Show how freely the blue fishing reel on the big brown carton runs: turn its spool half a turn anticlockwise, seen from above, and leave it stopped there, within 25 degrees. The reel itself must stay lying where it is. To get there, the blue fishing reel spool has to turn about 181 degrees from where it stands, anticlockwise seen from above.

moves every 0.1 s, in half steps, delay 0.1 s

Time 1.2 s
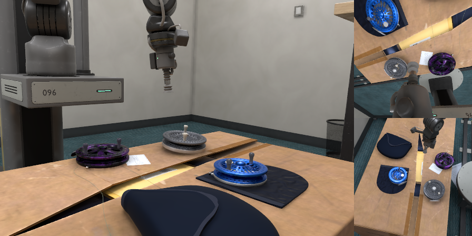C509 R494509414511599498421508439040e423403423

hold
R507504501497498499500
R519512502493494494500
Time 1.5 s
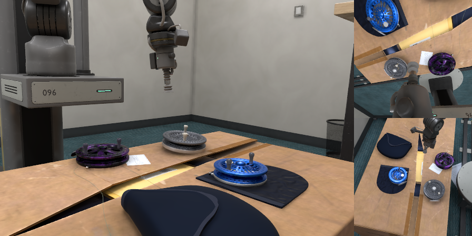C509 R495510415511599498422507438040e424403423

R533520504489488490500
R545526507487484486500
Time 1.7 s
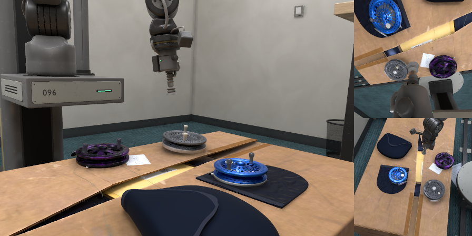C509 R498512415515599494425508435040e427404424

R554532505484480485500
R556538502482478484500
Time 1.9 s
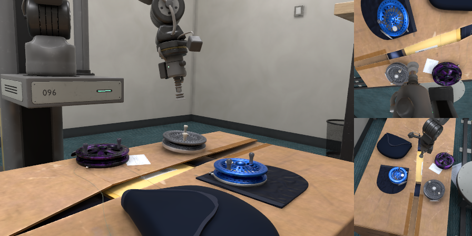C509 R504515416521597490430508429040e432405424

R558542501479478483500
R556544502478478482500
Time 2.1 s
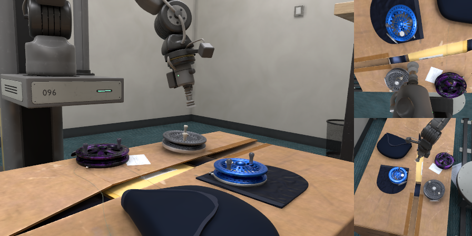C509 R511520416528595484437506422040e440407427

R551542500481480483500
R543540497484482485500e555524527
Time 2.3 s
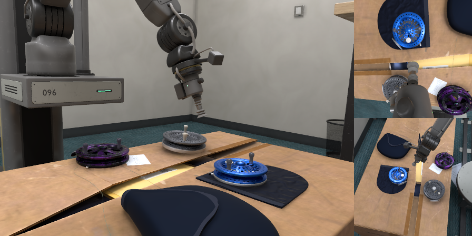C509 R517525416536591480444504417040e449409433

R533534495486484489500e524536484
R523528493489488490500e502538462
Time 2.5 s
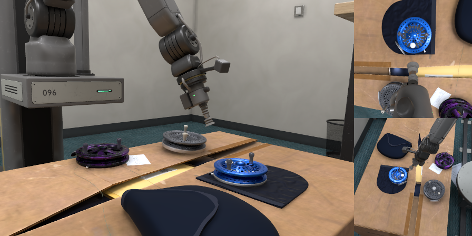C509 R520529415541589478450502414040e452413432

R515520495492492493500e494532463
R509512496496496495500e494522474
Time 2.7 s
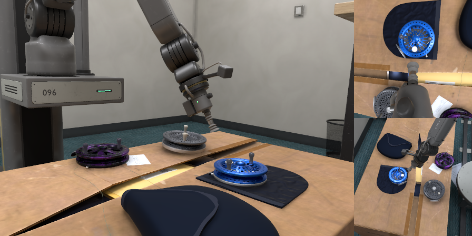C509 R522532415544587477452500412040e451417428

R505504497498498496500e496510487
R504502500499498498500e497504495
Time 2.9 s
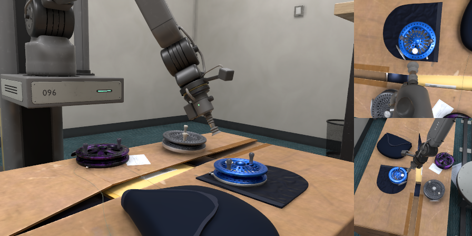C509 R523532415545586476453500412040e451418426

hold
R499500498
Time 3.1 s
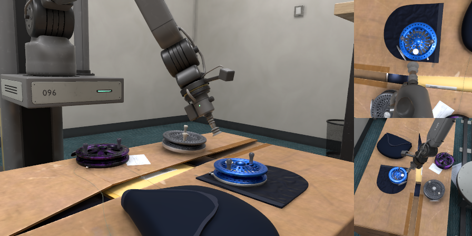C509 R523533415545586476454500411040e451418426

hold
hold
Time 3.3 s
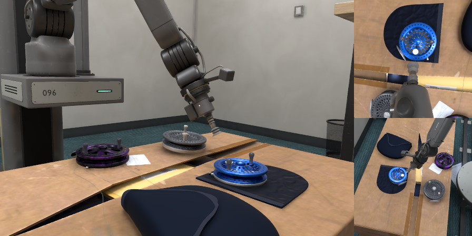C509 R523533414545586476453500411040e451418426

R504514498
R509530496
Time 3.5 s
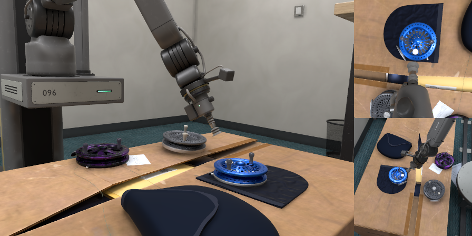C509 R523534414545586476453500411040e451419425

R516542492
R522544490
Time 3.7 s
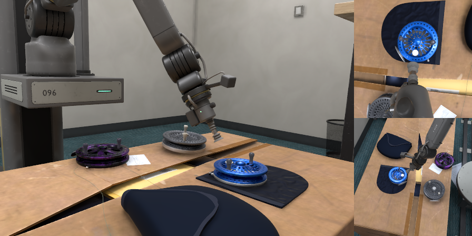C509 R525538413545586476453500412040e453424424

R520538491
R516528492
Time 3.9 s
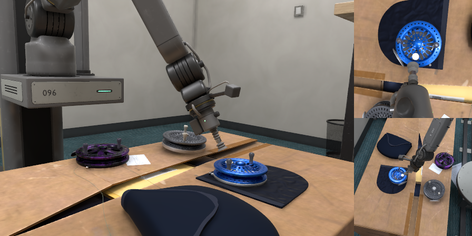C509 R527543412545586476453500412040e455428423

R511522495
R506516495
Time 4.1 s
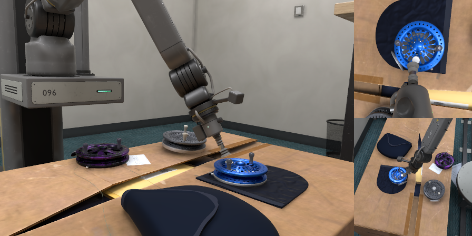C509 R528545412545586476453500411040e457431423

R501508493500502500500
R493504490
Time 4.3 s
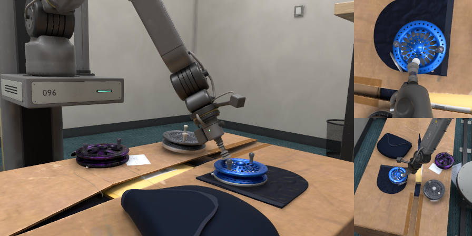C509 R529546411545586476453500412040e457432422

R485502483500504500500
R483500475500506500500
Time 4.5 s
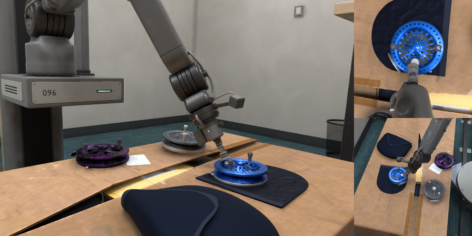C509 R527546409545586476452500412040e456431421

R485500467500508500500
R487500460500508500500
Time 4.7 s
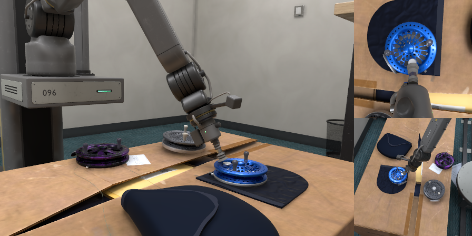C509 R526546406544586474449500414040e455431421

R494500454500508500500
R504500456499508498500
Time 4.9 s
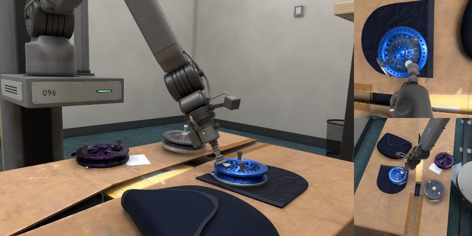C509 R525546401543586473447500415040e454431420

R513502458497506499500
R520502459497504499500
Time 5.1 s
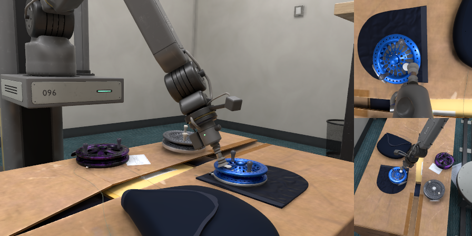C509 R526546396543586471445500417040e456432421

R527502467
R531502472
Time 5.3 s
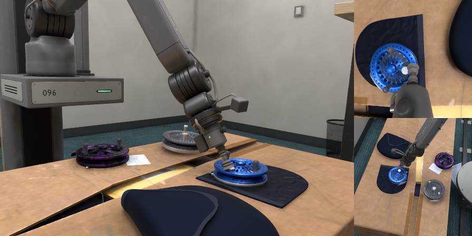C509 R529546392543585471444500417040e459433423

R539502479499500498500e544516541
R545500487498498496500e525524515
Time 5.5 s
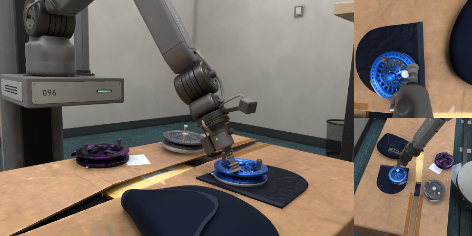C509 R533546390544585471444500417040e464435428

R547500497499496498500e502530486
R544502504500496500500e492532475
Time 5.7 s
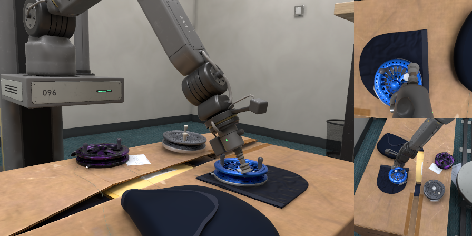C509 R538546389545585471445500416040e464438427

R537502509500496500500e497528484
R529502510499496498500e501520493
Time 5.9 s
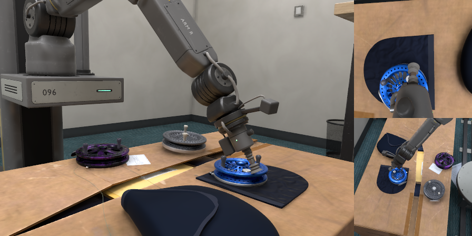C509 R542546390545585472447500415040e463441425

R520502510499496498500e504512500
R513502509e503508501
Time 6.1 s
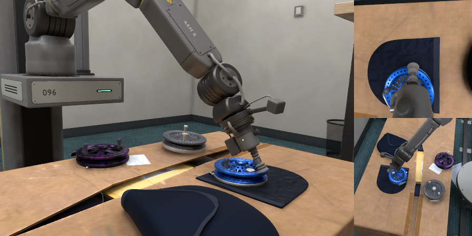C509 R545546391546584472448500415040e464442424

R508502507500498500500e500504500
hold
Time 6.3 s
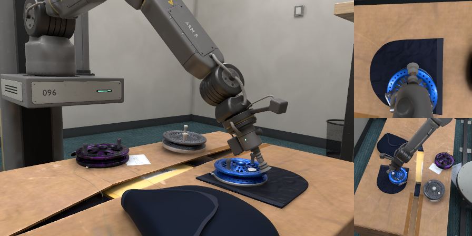C509 R546546392546584472448500414040e464443424

hold
hold
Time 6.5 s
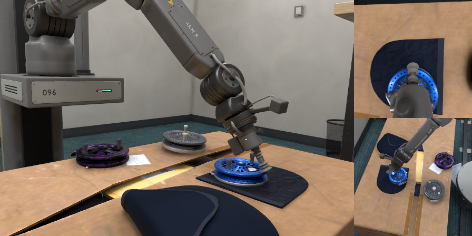C509 R546546392546584472449500414040e464443424

R496496502
R491488504
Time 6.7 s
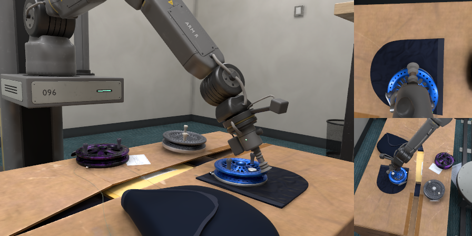C509 R545546392546584473449500414040e464442425

R482474509
R473458517
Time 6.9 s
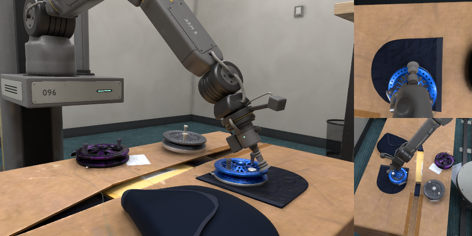C509 R543543393546584472449500414040e463438426

R457442527501500502500
R441436535
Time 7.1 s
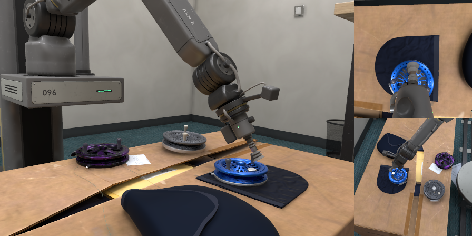C509 R539537396546584473449500414040e462429430

R430438540501500502500e465408534
R428442543e437422497
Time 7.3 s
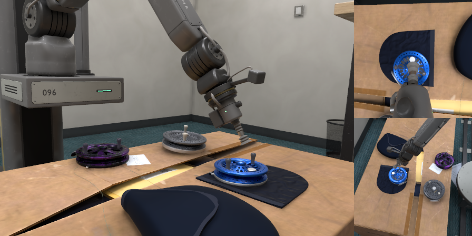C509 R532530401546585473449500414040e459419434

R429452538501500502500e434438487
R439464536e447452496
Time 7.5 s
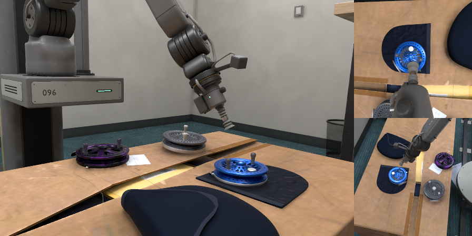C509 R524524405545585473449500414040e451412433

R457476525501500502500e462468500
R474486515
